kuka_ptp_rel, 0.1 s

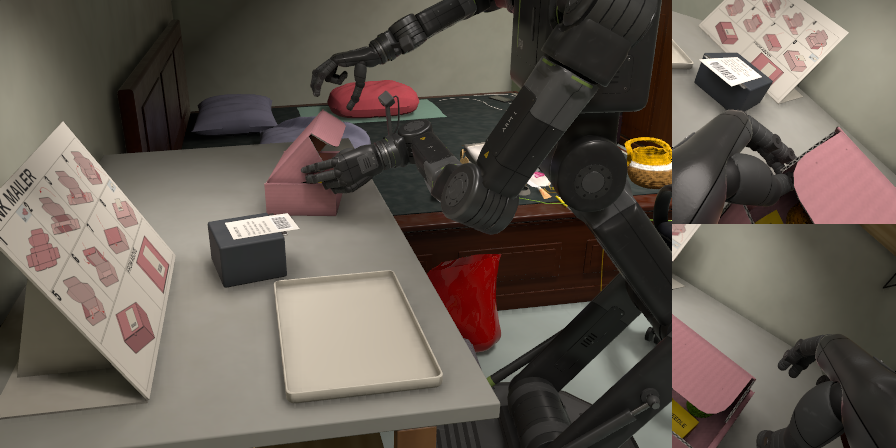R joints -13 87 -8 131 15 -30 76, 427 -309 991, 41 17 -90, 89 13 43, 68, tips 15 5 125, 24 88 125, 6 88 125, -10 40 66, -21 39 60. L joints 29 0 -76 89 -46 -93 163, 465 -73 893, 86 -38 -35, -41 -91 0, 0, tips 17 -41 125, 25 -56 127, 6 -55 125, -10 -43 56, -22 -42 51. Torso joints 341. Base. Camera 354 1215 1333, 5 -92 -40, -100 -4 -3

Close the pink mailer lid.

R: PTP_REL {A1 7.89, A2 -4.44, A3 -3.81, A4 0.00, A5 8.96, A6 -5.75, A7 -11.19}
R: GRIP(67.4)
